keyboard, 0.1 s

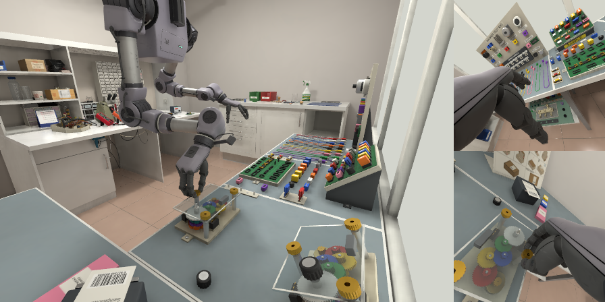R -95 307 546, 0 100 0, -58 1 -82, 18, tips 14 30 124, 22 63 125, 5 63 125, -12 43 55, -28 40 50. L 58 201 1206, 24 97 -5, -94 24 22, 96, tips 15 12 123, 26 -105 124, 5 -106 125, -16 -106 122, -40 -102 103. Base. Camera 391, 0 31 95, 100 1 0

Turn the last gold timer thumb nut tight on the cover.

R> s1 e6 x15
